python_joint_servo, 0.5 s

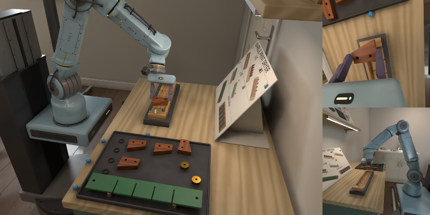R joints 22 19 34 117 -68 75 -71, 469 -52 106, 0 -51 -86, -100 1 -1, 58. Torso joints 355. Base. Camera 654 -872 575, -16 84 -53, 98 20 2
arm.servo_j([0.380, 0.328, 0.602, 2.048, -1.178, 1.309, -1.234])
arm.gripper.move(0.058)
torso.move(0.355)
base.move(0.000, 0.000, 0.000)

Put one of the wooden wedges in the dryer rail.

arm.servo_j([0.222, 0.354, 0.649, 2.055, -1.163, 1.393, -1.116])
arm.gripper.move(0.048)
